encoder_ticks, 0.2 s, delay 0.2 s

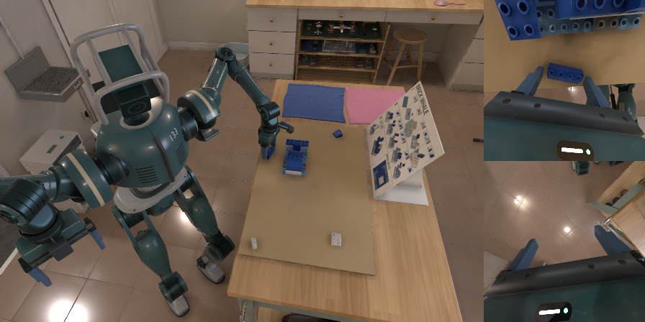R joints -5 127 34 101 -47 105 -150, 339 -340 378, 0 0 -100, 0 100 0, 110. L joints 77 129 -99 137 -98 71 26, 151 460 32, -2 0 -100, 31 -95 0, 78. Torso joints 390. Base. Camera 854 -283 1008, -54 45 -71, 68 73 -5
1990,3489,2436,3200,1510,3238,342,110,2921,3518,916,3603,928,2859,2346,78,390,0,0,2048

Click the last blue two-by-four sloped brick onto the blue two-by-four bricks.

1990,3489,2436,3200,1510,3238,342,110,2920,3516,911,3602,923,2854,2349,38,390,0,0,2048
